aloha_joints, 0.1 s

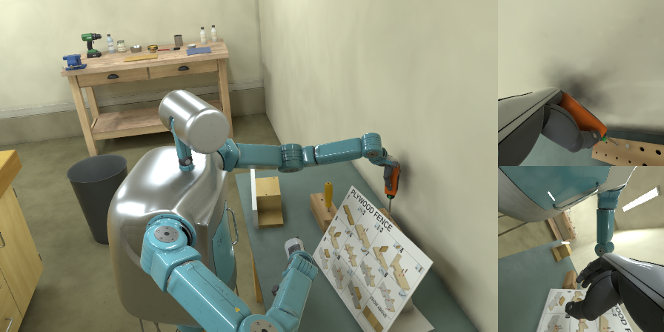R joints 78 42 -96 121 101 -18 -60, 356 31 183, 25 52 -82, -36 83 43, 40, tips 15 20 125, 21 74 125, 4 75 125. L joints 70 33 -38 56 17 -83 62, 662 452 196, 7 -1 -100, -56 -83 -3, 35, tips 26 -22 124, 22 -73 126, 2 -69 124. Torso joints 332. Base. Camera 408 -983 1055, -16 87 -47, 99 14 -8
[1.215, 0.575, -0.662, 0.981, 0.304, -1.454, 1.081, 0.36, 0.026, -0.022, 0.124, 0.022, -0.073, 0.126, 0.002, -0.069, 0.124, 1.364, 0.733, -1.673, 2.107, 1.762, -0.311, -1.044, 0.41, 0.015, 0.020, 0.125, 0.021, 0.074, 0.125, 0.004, 0.075, 0.125, 0.332, 0.000, 0.000, 0.000]

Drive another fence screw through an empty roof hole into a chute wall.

[1.210, 0.573, -0.662, 0.979, 0.300, -1.452, 1.087, 0.21, 0.027, -0.043, 0.118, 0.021, -0.058, 0.123, 0.003, -0.065, 0.123, 1.363, 0.733, -1.673, 2.106, 1.763, -0.312, -1.045, 0.42, 0.015, 0.020, 0.124, 0.021, 0.075, 0.125, 0.004, 0.074, 0.125, 0.332, 0.000, 0.000, 0.000]
